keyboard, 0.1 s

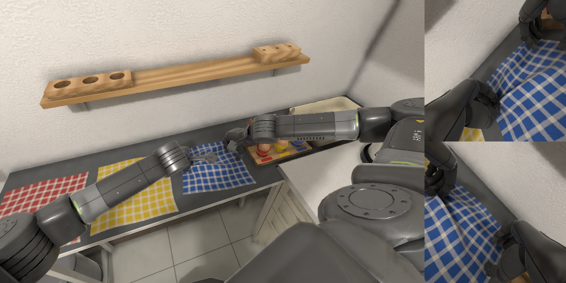R 78 553 473, -1 100 0, -55 0 84, 41, tips 15 20 124, 21 75 125, 4 77 125, -12 76 122, -28 79 109. L -94 559 399, 0 100 1, 7 1 -100, 0, tips 17 -52 119, 21 -65 125, 4 -58 125, -13 -58 122, -27 -60 109. Base. Head -34 46. Camera 574, 0 72 69, 100 0 0

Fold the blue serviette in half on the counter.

R> d1 f2 s2 z6
